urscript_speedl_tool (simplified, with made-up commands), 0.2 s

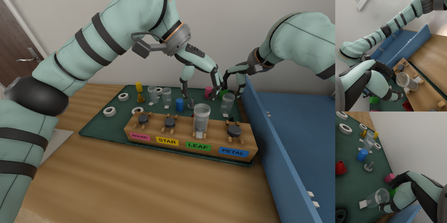R 200 240 373, -1 100 0, -37 0 93, 49, tips 13 8 105, 18 70 106, 3 70 105. L 62 168 253, 0 100 0, -98 0 20, 46, tips 13 -10 104, 18 -69 106, 3 -69 105. Base. Head 14 21. Camera 1198, -5 64 76, 100 8 0

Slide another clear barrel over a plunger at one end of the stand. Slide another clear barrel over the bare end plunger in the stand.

right: speedl(in_tool([0.000, 0.000, 0.000, 0.00, 0.00, 0.00]), a=5)
right: rq_move(99)
right: set_thumb([0.000, 0.000, 0.000])
right: set_index([0.000, 0.000, 0.000])
right: set_middle([0.000, 0.000, 0.000])
left: speedl(in_tool([-0.135, 0.134, 0.020, 0.00, 0.01, -1.13]), a=5)
left: rq_move(100)
left: set_thumb([0.000, 0.000, 0.000])
left: set_index([0.000, 0.000, 0.000])
left: set_middle([0.000, 0.000, 0.000])
set_base([0.000, 0.000, 0.00])
set_head([0.00, 0.00])
